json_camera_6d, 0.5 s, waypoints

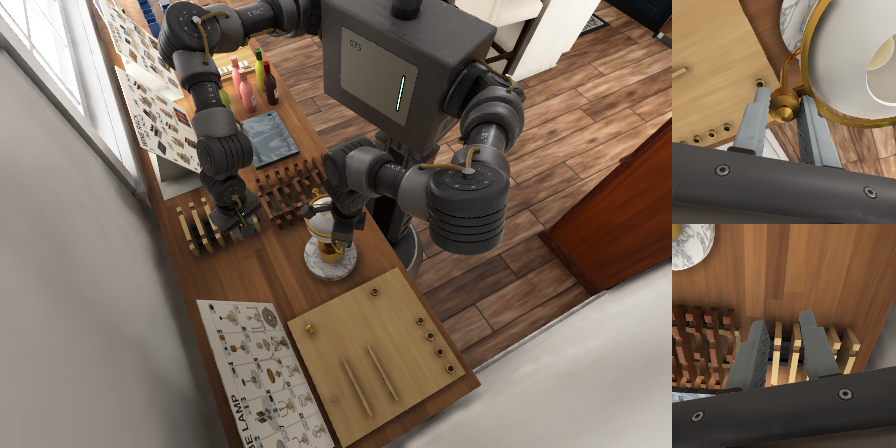R -236 17 914, -1 49 87, -70 62 -35, 27. L 22 34 887, 0 49 87, 18 -86 48, 24. Base. Camera 1079, 0 -49 -87
{"right": {"position": [-0.236, 0.017, 0.914], "rotation": [0.717, 0.611, -0.337, -0.697, 0.623, -0.354], "gripper": 0.027}, "left": {"position": [0.022, 0.034, 0.887], "rotation": [-0.984, -0.157, 0.084, 0.178, -0.859, 0.480], "gripper": 0.024}, "base": [0.000, 0.000, 0.000]}

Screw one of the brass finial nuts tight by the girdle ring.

{"right": {"position": [-0.236, 0.017, 0.914], "rotation": [0.717, 0.611, -0.337, -0.697, 0.623, -0.354], "gripper": 0.027}, "left": {"position": [0.022, 0.034, 0.887], "rotation": [-0.989, -0.132, 0.069, 0.149, -0.864, 0.482], "gripper": 0.039}, "base": [0.000, 0.000, 0.000]}
